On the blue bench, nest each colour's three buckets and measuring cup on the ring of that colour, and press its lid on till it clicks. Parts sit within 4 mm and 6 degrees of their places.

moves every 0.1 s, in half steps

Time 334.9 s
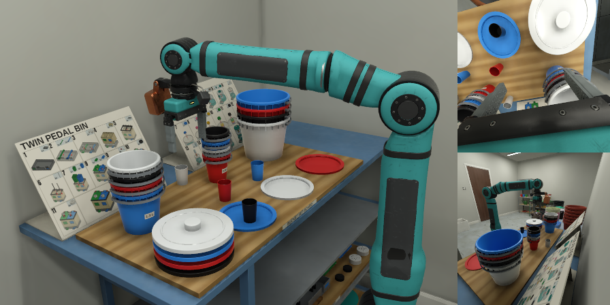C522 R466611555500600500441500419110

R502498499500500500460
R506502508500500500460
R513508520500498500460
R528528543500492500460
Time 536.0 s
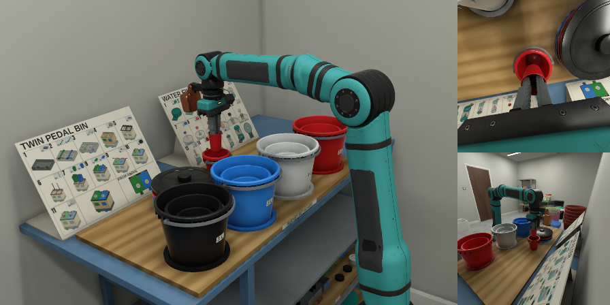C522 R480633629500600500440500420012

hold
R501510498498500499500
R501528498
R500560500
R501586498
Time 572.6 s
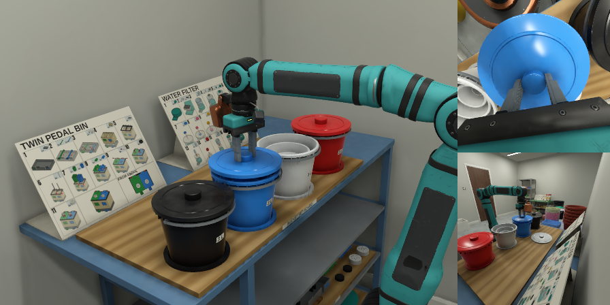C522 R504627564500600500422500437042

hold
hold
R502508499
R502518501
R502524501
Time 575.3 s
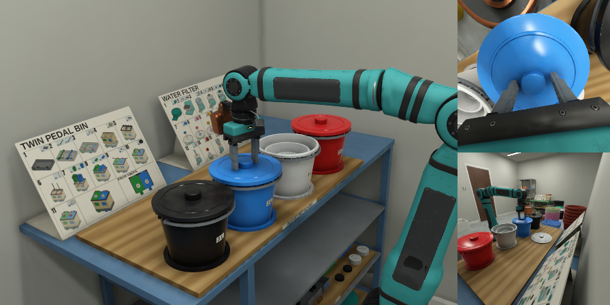C522 R504632564499600500422500437062

R500472500
R495460505
R483460510
R458468526
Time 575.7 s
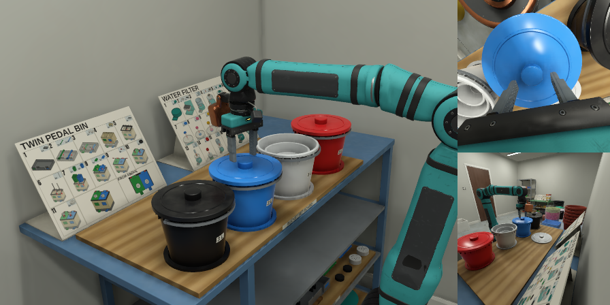C522 R502626566499600500422500437062

R431484539498502499500
R404502556500506500500
R389514565500508500500
R384524568500508500500
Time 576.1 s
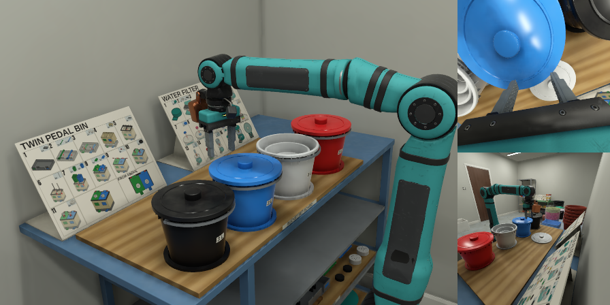C522 R484626576500600500420500440062

R384534568500508500500
R391554563500508500500
R399572557502510501500
R419594546502510501500
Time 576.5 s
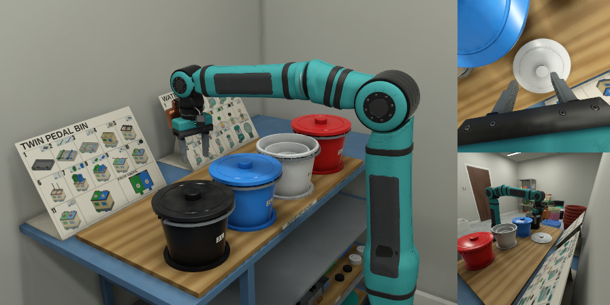C522 R465637587501600500417500444062

R438606537501508502500
R463604523499506502500
R480588513
R493564504
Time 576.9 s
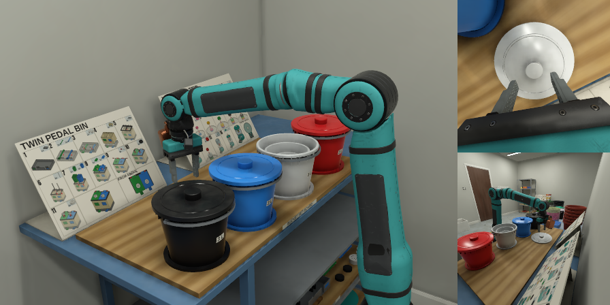C522 R458653591500600499415500447062

R498540501502502501500
R501520498
hold
R502500499
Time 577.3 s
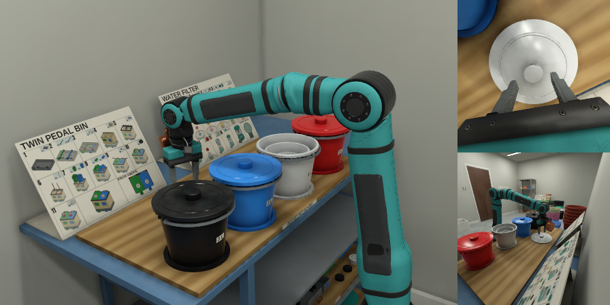C522 R457659591500600500415500448062

hold
hold
R502512501
R504526501500502500500
R504542501
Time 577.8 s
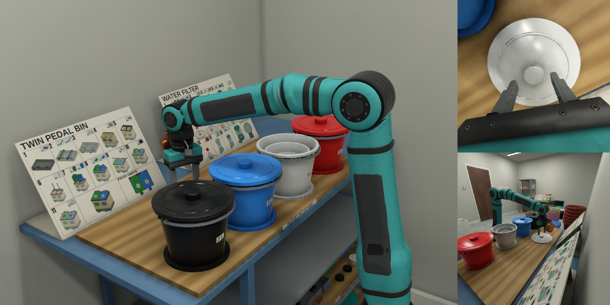C522 R458662591500600500414500448062

R502548499
R502542499
R501530498
hold
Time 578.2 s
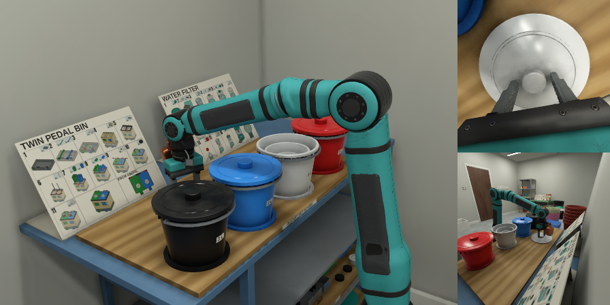C522 R458669591500600500414500449062

R502504499499500502466
R502498499
R502498501500498500500
hold
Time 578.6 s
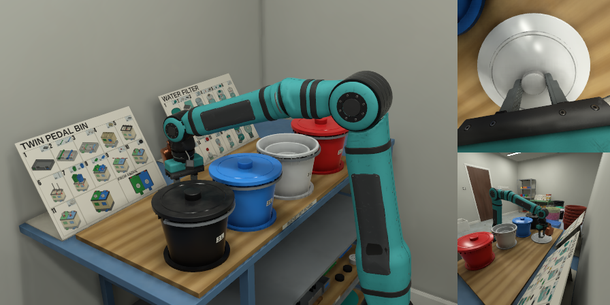C522 R458669591500600500414500448043

R500498500500498500500
hold
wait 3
R502482499
R502462499
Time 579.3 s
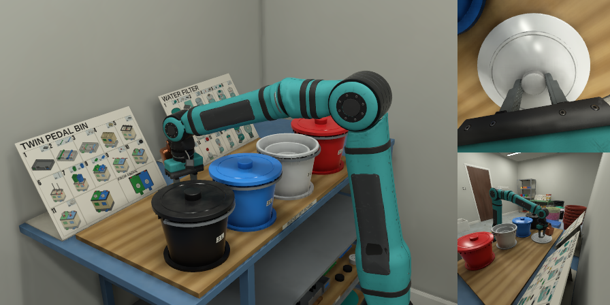C522 R458668591500600500415500448043

R502428499
R502396499
R501370498
R501356498
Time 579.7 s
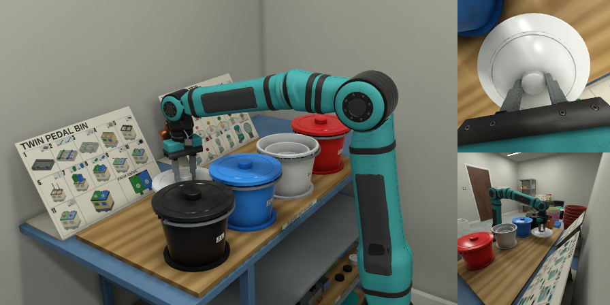C522 R458650591500600500415500448043

R500350500
R504348501
R510354503
R520366503
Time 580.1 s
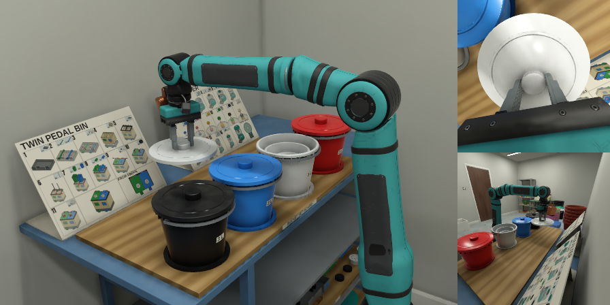C522 R458627591500600500415500448043

R538394506
R559426510
R589466516
R612494522
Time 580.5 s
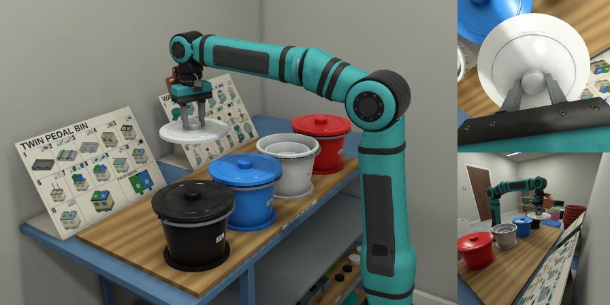C522 R467612593500600500415500448043

R632514526
R642522528
R645526530
R645526530
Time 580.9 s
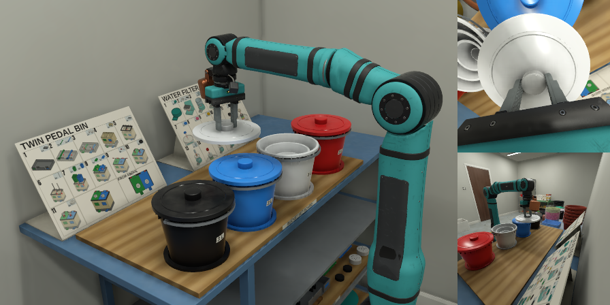C522 R494616599499600499415499448043

R645526530
R647526530
R645526530
R642526528
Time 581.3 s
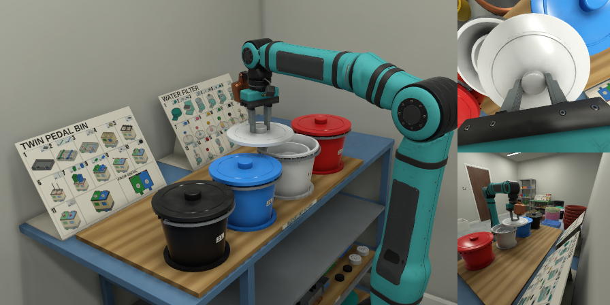C522 R519621605499600499415499448043

R626524524
R604522520
R571520513
R543518508
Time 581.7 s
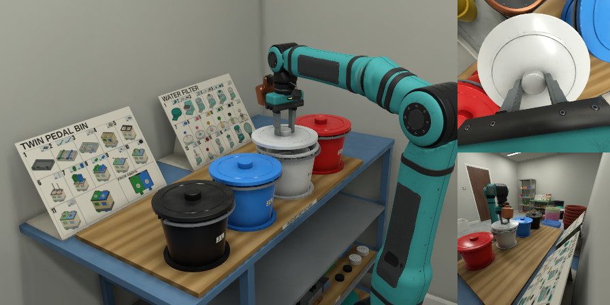C522 R536626609499600499415499448043

R522510504
hold
R502500499
hold
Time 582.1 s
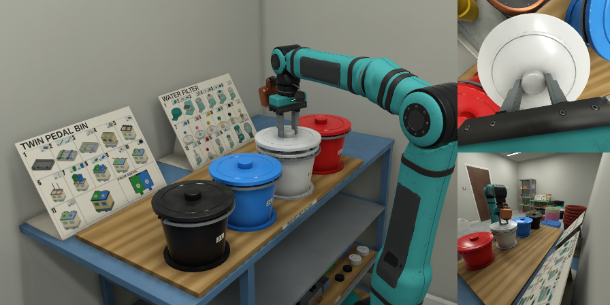C522 R538627609500600500415500448043

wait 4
R501496496
hold
hold
R501498498
hold
hold
R501508498
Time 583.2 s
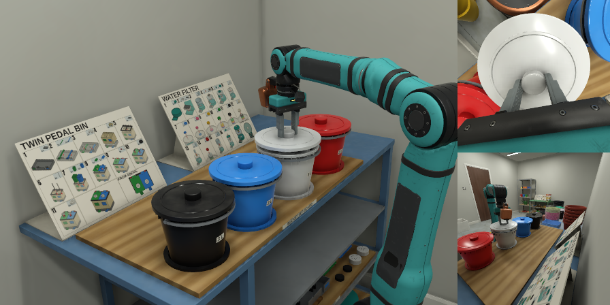C522 R538627609500600500415500448043

R501520498
R501526498
R501524498
R501520498
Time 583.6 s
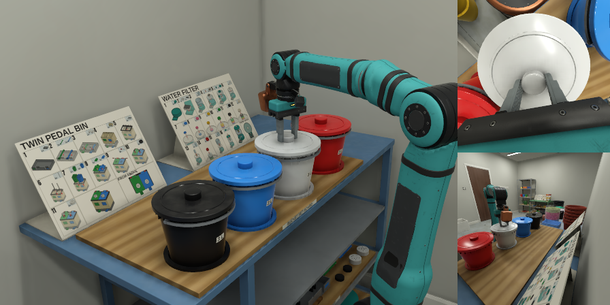C522 R538631609500600500415500448043

R501520498
R501522498
R501528498
R501528498
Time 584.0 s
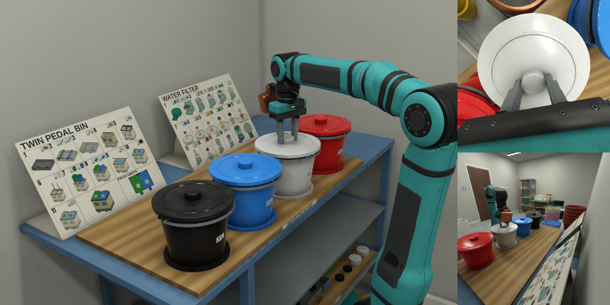C522 R538632609500600500415500448043

hold
hold
R501514498
R501502498
R501498498
R501498498498500499520
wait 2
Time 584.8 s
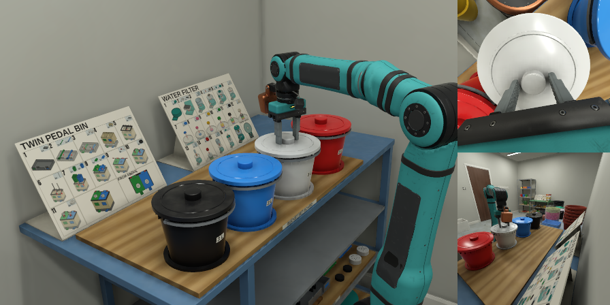C522 R538632609500600500415500448063

R503498497
hold
hold
hold
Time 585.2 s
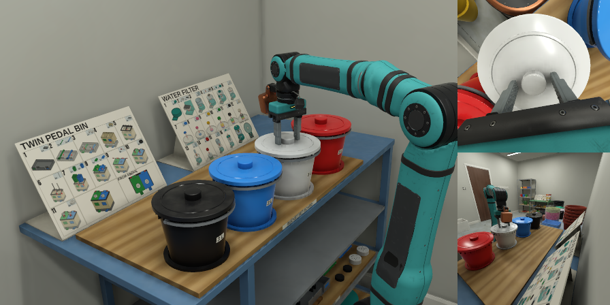C522 R538632609500600499415500448063

R501486498
R501470498
R501440498
R501416498
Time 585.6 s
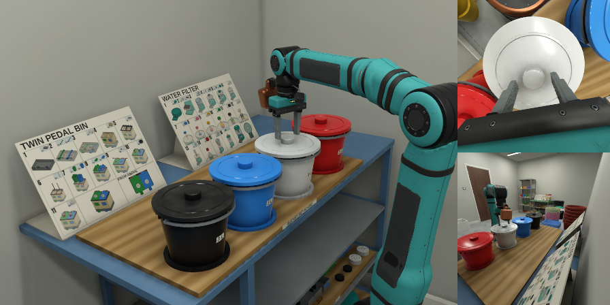C522 R538628609500600499415500448063

R501400498
R501398498
R502412499
R502432499
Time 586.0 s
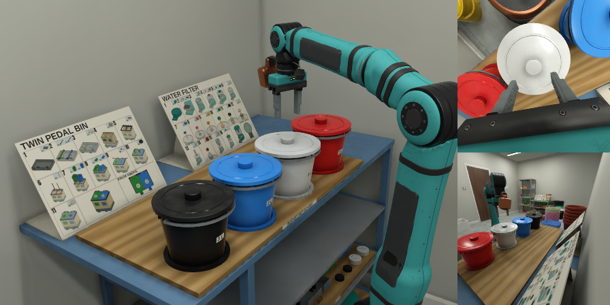C522 R538609609500600500415500448063

R502456499
R501472498
R501486498
hold
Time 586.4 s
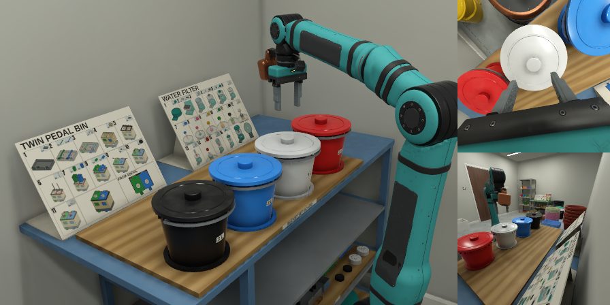C522 R538605609500600499415500448063

hold
hold
hold
hold
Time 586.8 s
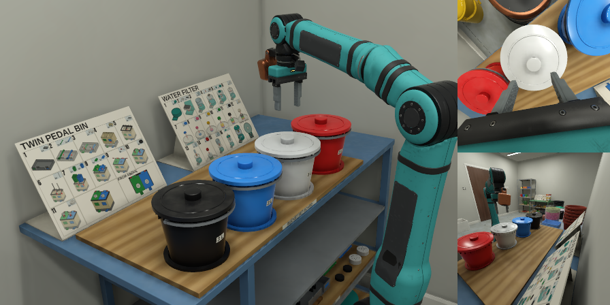C522 R538605609500600499415500448063

hold
hold
hold
hold
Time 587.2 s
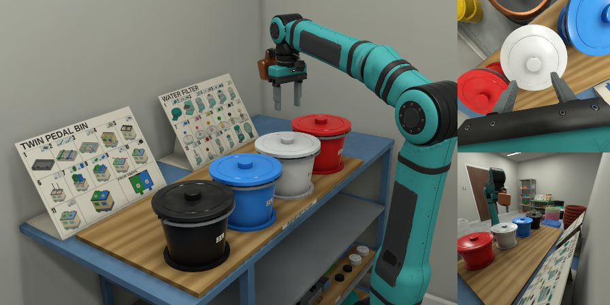C522 R538605609500600499415500448063

done
